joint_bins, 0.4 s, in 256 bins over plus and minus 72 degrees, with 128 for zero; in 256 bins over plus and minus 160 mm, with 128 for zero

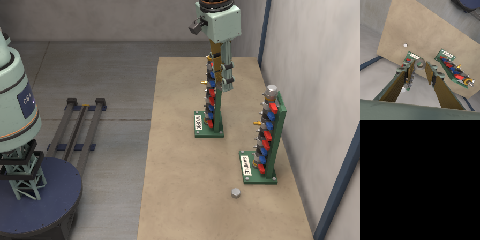R joints 17 40 86 6 47 -43, 897 -245 388, 15 4 -99, -36 93 -2, 40. Torso joints 159. Base. Camera 776 -1170 977, -1 78 -63, 100 1 -1

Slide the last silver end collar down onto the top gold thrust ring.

113 121 140 121 121 176 44 128 128 128 128
